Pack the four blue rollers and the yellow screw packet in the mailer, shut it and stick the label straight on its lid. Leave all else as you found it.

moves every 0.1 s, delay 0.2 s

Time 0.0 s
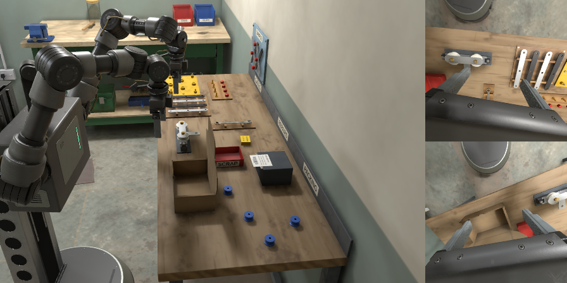C532 R459673546500600500502500600110e400601500 L466679648500600500502500600110e403613658

hold
R500499500 L500499500
R500496500e500496500 L500496500e500496500
R500492500e500492500 L500492500e500492500
R500487500e500487500 L500487499e500487501
R499484499e500483500 L499483499e500483501
R500480499e500479500 L499479500e500479501
R500476500e500477500 L500476500e500477499
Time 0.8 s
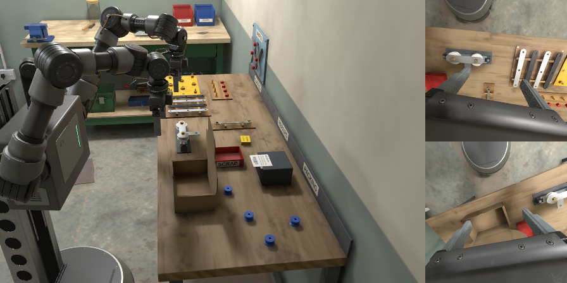C532 R459670546500600500502500600110e400598500 L466677648500600500502500600110e403611658

R500473500e499477500 L500473500e500475497
R500472500e499477500 L500472500e500475496
R500474499e499477500 L500474500e500476497
R499477500e499477500 L500477500e500477499
R500478500e500477500 L500478500e500477500
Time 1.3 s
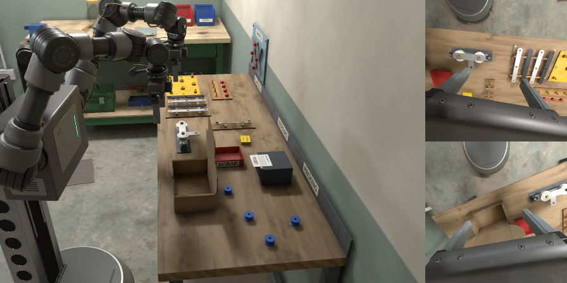C532 R459658546500600500502500600110e400587500 L466664648500600500502500600110e403599657

R500477500e500477500 L500477500e500477501
R500476500e500477500 L500477500e500477500
R499478500e500477500 L500478499e500478501
R500477500e500477500 L500477499e500477500
R500478499e500477500 L500477500e500478501
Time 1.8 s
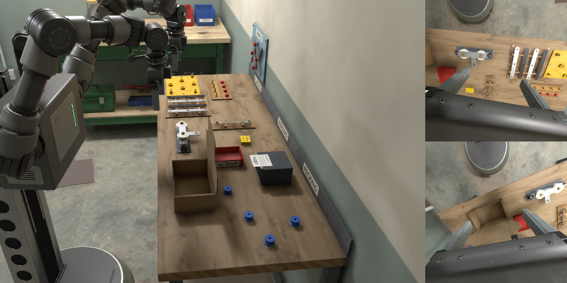C532 R459646546500600500502500600110e400576500 L466653648500600500502500600110e403588657

R500476500e500477500 L500476500e500477500
R500477500e500477500 L500477500e500477500
R500476500e500477500 L499476500e500476499
R500477499e500477500 L499477500e500477500
R499478499e500477499 L500478500e500478501
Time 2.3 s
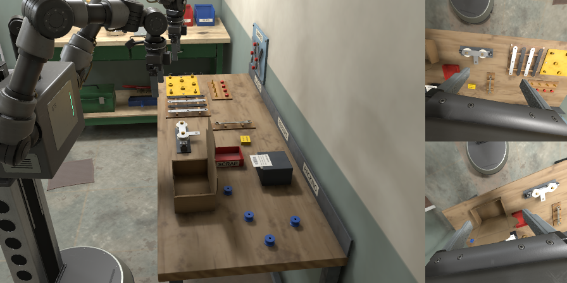C532 R459635546500600500502500600110e400565500 L466641648500600500502500600110e403576657

R500477500e500477500 L500477500e500477500
R500478500e500477500 L500477500e500477500
R500477500e500477500 L500476499e500477500
R499478500e500477500 L500478499e500478501
R500477500e500477500 L500477500e500477500
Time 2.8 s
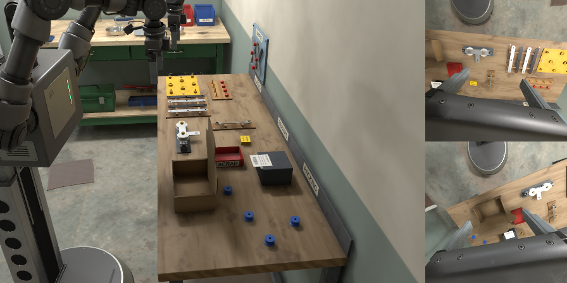C532 R459624546500600500502500600110e400553500 L466630648500600500502500600110e403565657

R500477500e500477500 L500477500e500477500
R500477500e500477500 L500477500e500477500
R500477500e500477500 L500478500e500477501
R500477499e500477500 L500477500e500477500
R500477499e500478500 L499477500e500477500
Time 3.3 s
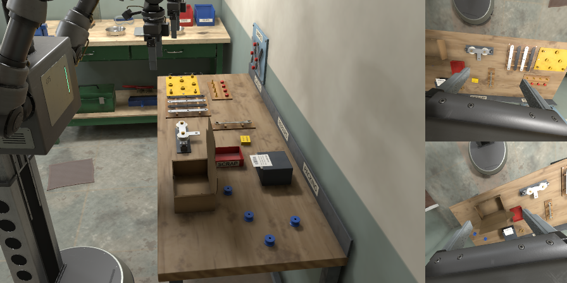C532 R459613546500600500502500600110e400542500 L466619648500600500502500600110e403554657

R500477500e500478499 L499477499e500478500
R499477500e500478500 L500478499e500478500
R499478500e500478500 L500478500e500478500
R500478500e500478500 L500478500e500478500
R500480500e501478500 L500479500e500478502
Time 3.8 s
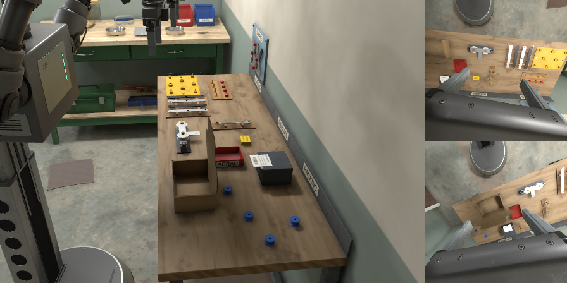C532 R459601546500600500502500600110e400531500 L466608648500600500502500600110e403543657

R500483500e502478499 L500483500e500480504
R500488499e502482499 L500488500e500485504
R500492500e501489499 L500492500e500490502
R500496500 L500495499e500496500
hold
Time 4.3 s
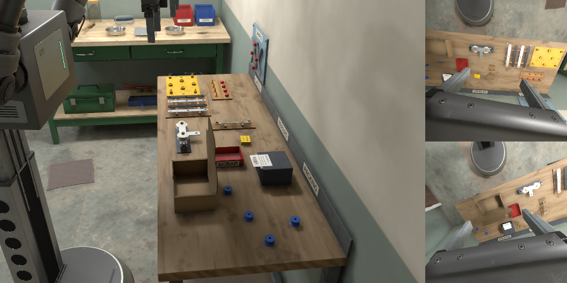C532 R459592546500600500502500600110e400520500 L466599648500600500502500600110e403533658

hold
hold
hold
B508500501
B522500502
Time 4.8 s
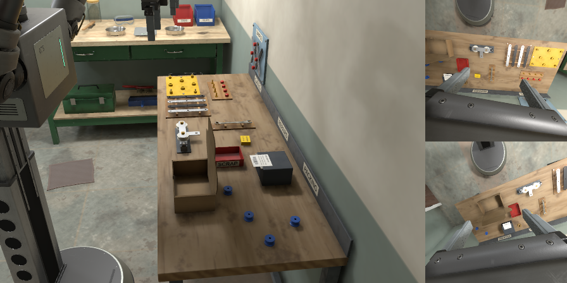C532 R459591546500600500502500600110e400519500 L466598648500600500502500600110e403532658

B537500504
B547500506
B553500507
B553500507
B546500506
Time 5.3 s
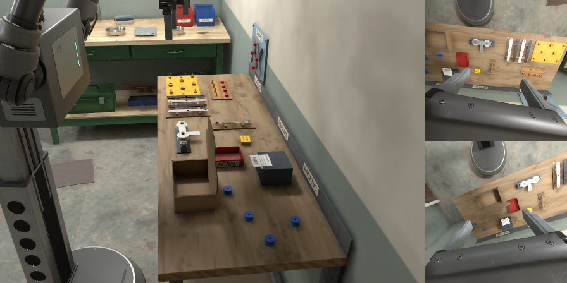C532 R475591547500600500501500600110e414519500 L481597649500600500501500600110e416532658

B533500505
L491496500 B518500503
hold
hold
hold
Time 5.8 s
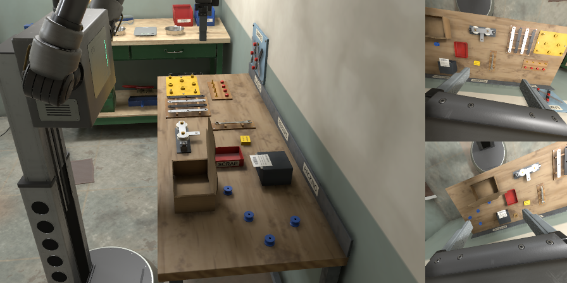C532 R496592549499600500499500600110e437519501 L499598652499600500499500600110e435532659

hold
hold
hold
hold
hold
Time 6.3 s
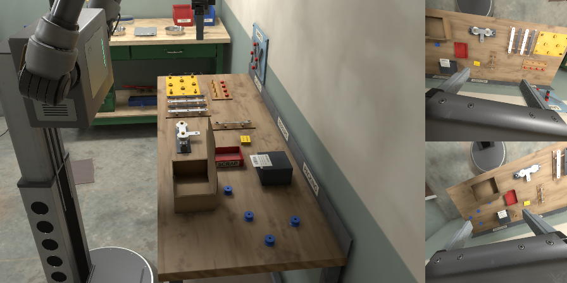C532 R494591549500600500499500600110e436519501 L498598651500600500499500600110e435532659

hold
hold
L500499502
L499498505499500499500
L496496508499499498500
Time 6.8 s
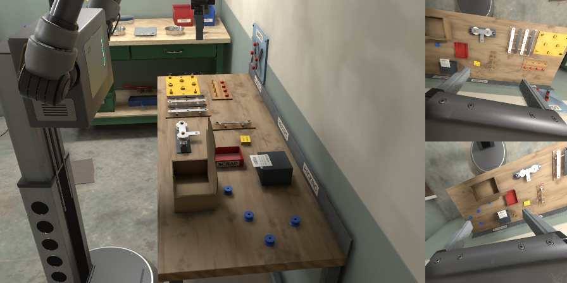C532 R493591549500600500499500600110e436519501 L497597651500600500499500600110e435532659

L493494511499499497500
L490493515498499496500e482499511
L488492517497498495500e477499513
L487492520497498495500e473501516
L486492521497498494500e472503518
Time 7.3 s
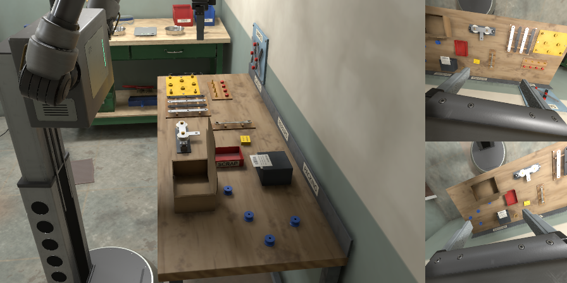C532 R494591549500600500499500600110e436519501 L494595657505600497498503600110e430532663

L485492523496499493500e468506520
L482494523495499493500e465509522
L480496524494499492500e464512523
L480498523493500492500e462515524
L480501522493501491500e462520525
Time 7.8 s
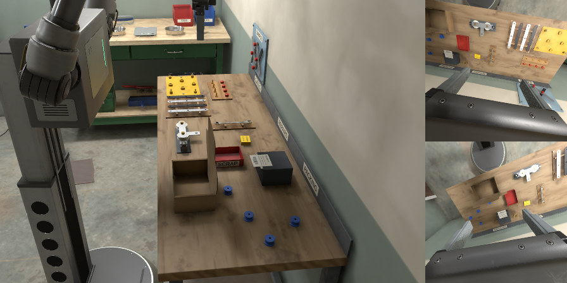C532 R494591549500600500499500600110e436519501 L487591667516598491496510599110e415534672

L481504519492501490500e462524525
L483507516492502490500e464529526
L486510512491503490500e468533525
L488512507490505489500e471538525
L492514502490506489500e475542524
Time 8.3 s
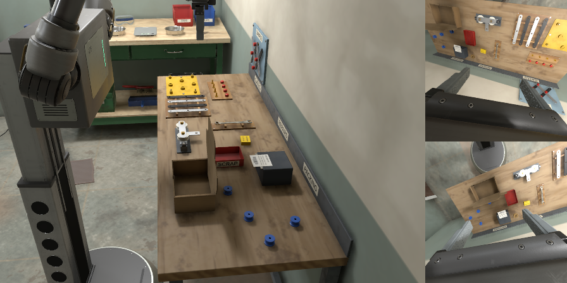C532 R494591549500600500499500600110e436519501 L478593677532592477501524597110e396544685

L496515497490508488500e480545523
L501516491490509488500e487547522
L505516484490511487500e493549520
L509517478491512488500
L513522472491513490500
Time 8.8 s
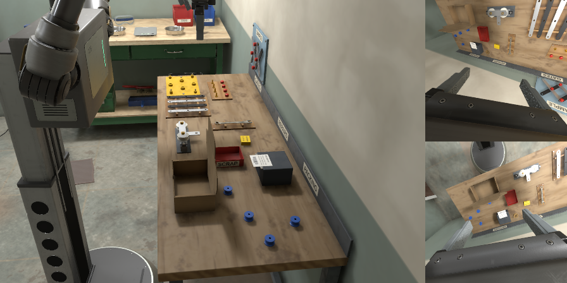C532 R494591549500600500499500600110e436519501 L475600676545578457519539590110e385566697

L517530464491514493500e523551514
L520535455491515496500e534552512
L521535447493516498500e543547508
L521531439496518498500e549540502
L518526433498519498500e553531498
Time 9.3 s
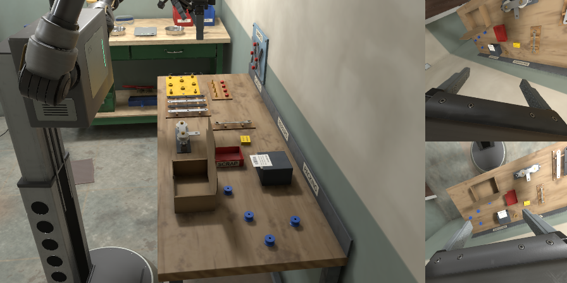C532 R494591549500600500499500600110e436519501 L483614660542564435545548576110e392591704

L514519430500520497500e556522493
L510514430503521497500e559510489
L505511430505521496500e559502486
L501508434507521495500e557494482
L496507438509521495500e555486479
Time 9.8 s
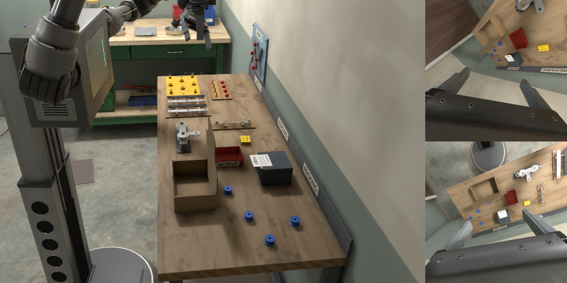C532 R494591549500600500499500600110e436519501 L490625626520563425569545556110e419605703

L493506445511520494500e551480476
L490506451512518494500e545474474
L489507459513517494500e539469474
L488507466513515494500e533467473
L488507473514514493500e528465473
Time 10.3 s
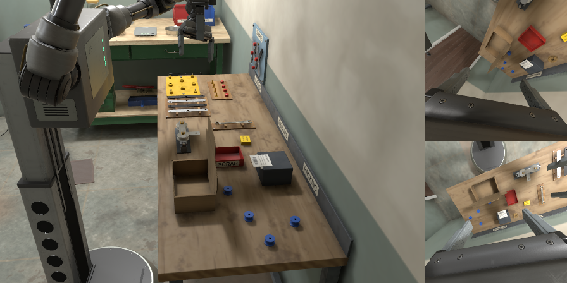C532 R494591549500600500499500600110e436519501 L488629598502574433588530536110e446598692

L489507480514513493500e523464472
L491507486514512494500e519465474
L492507490513510494500e514466475
L493506494512508495500e510468477
L494505497511507495500e507471478
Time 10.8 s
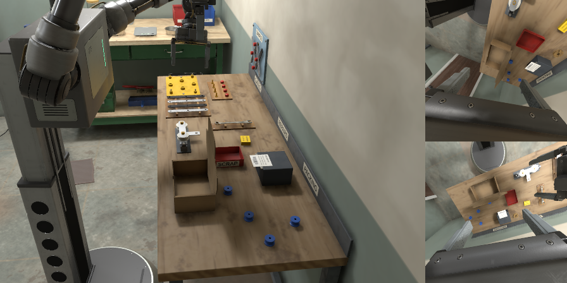C532 R494591549500600500499500600110e436519501 L483632587497588453597513519110e459580678

L496504500510506495500e504474481
L497504501509505496500e503477483
L498502502508503497500e502481486
L498502502506502498500
L499501502504502498500
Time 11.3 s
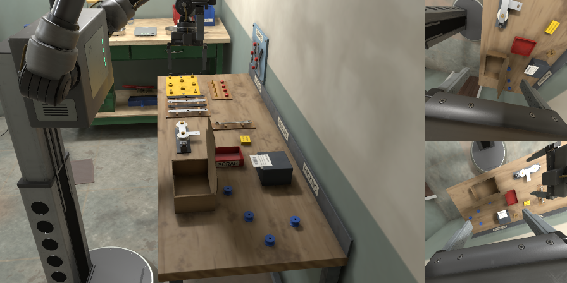C532 R494591549500600500499500600110e436519501 L480635586500595469599503510110e462566668

L499501501e499493494
L500500500501500499500e499494497
L500500500
hold
hold
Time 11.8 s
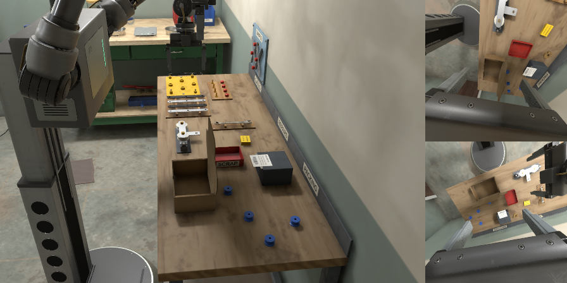C532 R494591549500600500499500600110e436519501 L480635587502597474600500508110e463562665

hold
R505512492500509501460 L509511504501500500460
R511525482501519501460 L519523509503500501460
R518539472502530502460 L532536514504500501460
R524546466502536503460e539517467 L540544516505500501471
R525551463502540504464e548526461 L544549518505500500500
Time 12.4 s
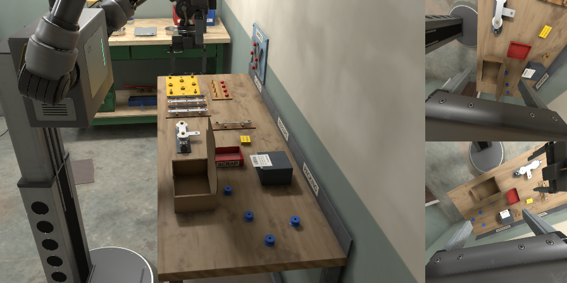C532 R495596546499600500511500599107e440520499 L483639589502597476600500508093e465565664

R524552463502541503500e549532458 L544550519506500500500
R523551464501540503500e546536457 L543549520506500500500
R522550464501540503500e540538460 L541549520505500500500
R522550463502540502500e537542457 L542549520505499499500
R524551464503540501500e531544455 L543549520506499499500
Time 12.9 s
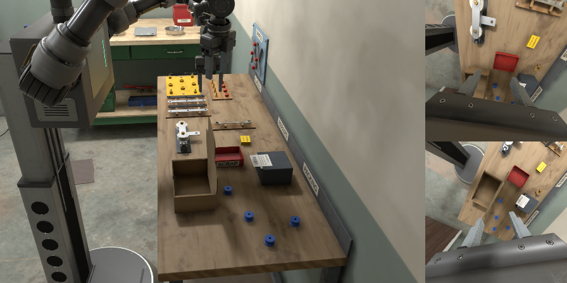C532 R507620529495600506569499572056e461533480 L504663597500599484600501508064e474578660

R525551464503541500500e526544457 L544549519506500500500
R525551463503540500500e520542462 L543549518505500500500
R525551463503540499500 L543549519505500500500
R524551464503540499500e514547464 L541549519505500499500
R524550464503541499500e512550466 L537553517505500499500
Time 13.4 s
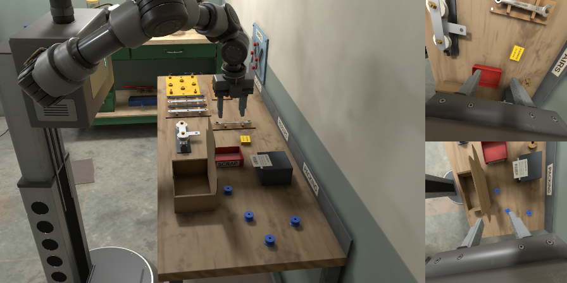C532 R519645511499599512599500510056e476554460 L524687607499600493600502509064e483592649

R525551463504541499500e509548470 L530555513504499499500
R526551463503540498500 L519548507
R525551462502540498500 L509537503501500499500
R525550462502540497500 L502521501
R525550463502541496500
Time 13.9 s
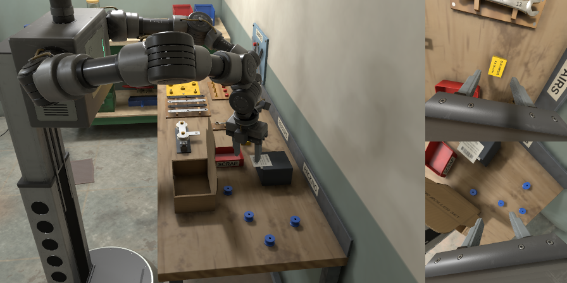C532 R532671493510598515583500444056e482577444 L540712615499600500600501509064e489612631

R525550462501540496500
R525551463501540496500
R523554467501536496500
R518555474501530497500
R511548484501517498500
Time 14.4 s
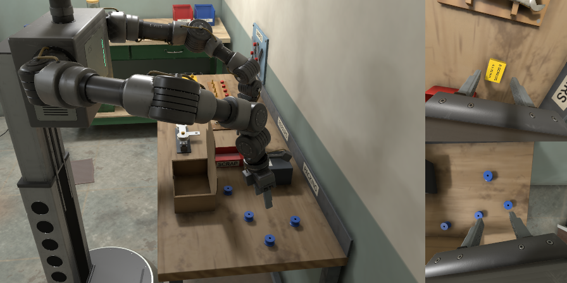C532 R544696474522597506528499404056e483598440 L541718615499600500600501509064e489616629

R505536494500507498500
R502520500
hold
hold
L500500500
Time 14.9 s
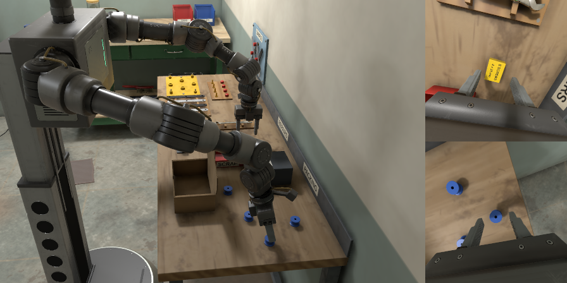C532 R549717466526597500500500400056e484615444 L541718615499600500600501509064e489616629

hold
hold
R500510501 L499510499500503500500
R500521502 L498521499500506500500
R500527502 L498527499500506500500
R501522501 L500523501
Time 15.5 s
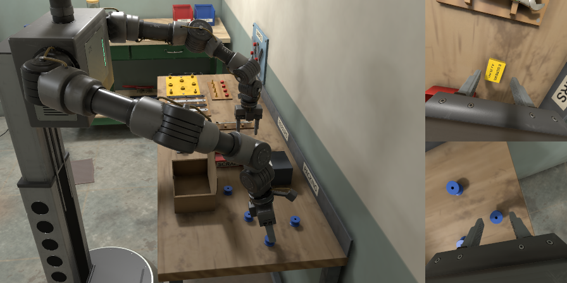C532 R549718466526596500500500400056e484616444 L541719615500600500600501508064e489617628

R500513500 L500513500
R499505500 L499505500
R499500499500500500500
R499500500500500500468 L499500500500500500472
R500500500 L500500500
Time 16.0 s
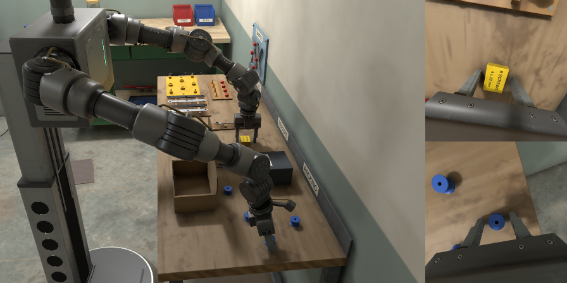C532 R549727467526597500501500400056e485623448 L540728615499600500600501503064e488624625

hold
hold
hold
hold
R500498500 L500498500
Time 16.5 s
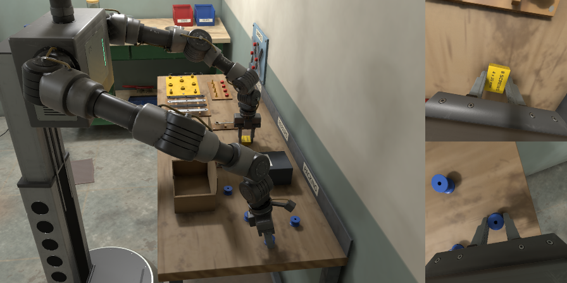C532 R549727467526597500501500400031e485623448 L540728615499600500600501503039e488624625

R500488500 L500488500
R500476500500500500504e502479493 L500475500
R500461501 L500460500
R499454501 L499452500
R500457500 L500456500
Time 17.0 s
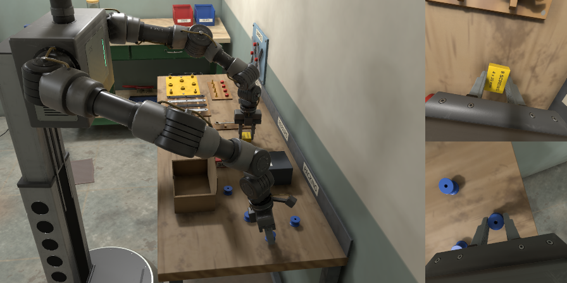C532 R549721467526597500501500400031e485619446 L540722615499600500600501503039e489621627

R499470500 L499469500
R500485499 L500484500
hold
L500500500
hold
